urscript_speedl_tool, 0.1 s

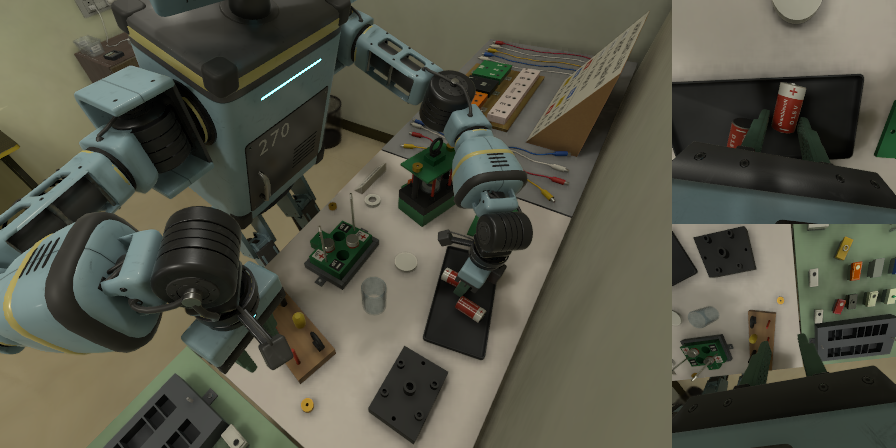R -148 454 187, 0 100 0, -52 0 -85, 38. L 222 709 420, -12 99 11, 62 -1 78, 40. Base. Camera 731, -7 75 66, 100 10 0

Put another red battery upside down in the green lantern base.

speedl(in_tool([0.000, 0.000, 0.000, 0.00, 0.00, 0.00]), a=5) # right
rq_move(166) # right
speedl(in_tool([0.000, -0.006, -0.002, 0.00, 0.00, 0.00]), a=5) # left
rq_move(255) # left
set_base([0.000, 0.000, 0.00])
